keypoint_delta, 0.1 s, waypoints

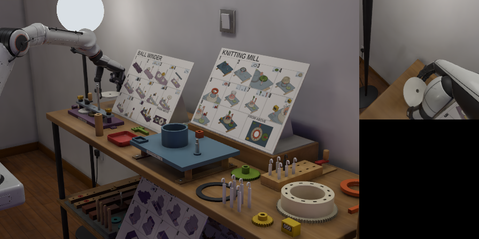R -333 577 2298, 0 100 -2, 71 1 71, 97, tips 21 7 177, 33 126 178, 9 126 178, -15 61 79, -31 60 72. Base. Camera 638, -1 30 96, 100 2 0

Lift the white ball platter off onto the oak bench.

R500539498511501512490499492t502520500i499491500m500489499r500500500l501500500 B500500500
